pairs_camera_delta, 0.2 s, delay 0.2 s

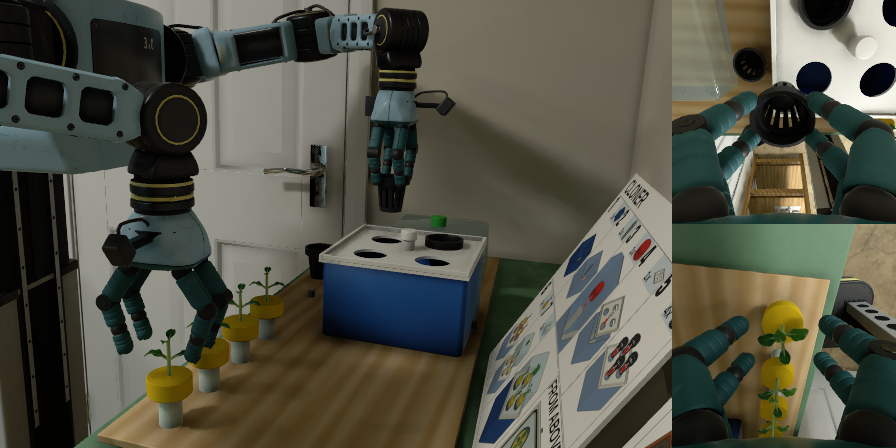R -171 116 617, -3 98 22, -98 -8 20, 56, tips 19 -36 131, 19 36 131, -19 35 131, -19 -35 131. L 91 -79 977, -3 97 23, -34 21 -92, 38, tips 19 25 131, 19 -29 131, -19 -29 131, -19 27 131. Base. Camera 1219, 3 -97 -22

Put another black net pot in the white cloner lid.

R: position x=+0 y=+0 z=+0 rotation rx=+0.1 ry=+0.0 rz=+0.0 grip=+1 thumb thumb_x=+0 thumb_y=-1 thumb_z=+0 index index_x=+0 index_y=+0 index_z=-1 middle middle_x=+0 middle_y=+0 middle_z=+0 ring ring_x=+0 ring_y=+0 ring_z=+0 | L: position x=+39 y=+25 z=-127 rotation rx=-0.5 ry=+0.1 rz=-0.4 grip=-15 thumb thumb_x=-1 thumb_y=-10 thumb_z=-3 index index_x=+0 index_y=+16 index_z=-4 middle middle_x=+0 middle_y=+17 middle_z=-4 ring ring_x=+0 ring_y=-16 ring_z=-4 | base forward=+0 left=+0 turn_left=+0.0
